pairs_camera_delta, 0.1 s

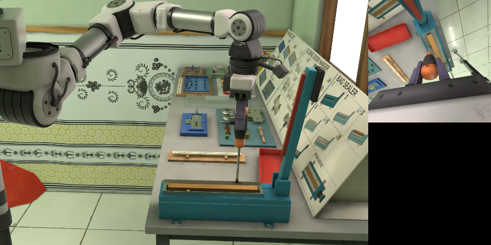R 134 -2 1038, -1 93 36, -24 34 -91, 31. Base. Camera 1423, 1 -93 -36

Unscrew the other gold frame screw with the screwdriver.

position x=+0 y=+2 z=+2 rotation rx=+0.4 ry=-29.8 rz=-11.4 grip=-10 | base forward=+0 left=+0 turn_left=+0.0
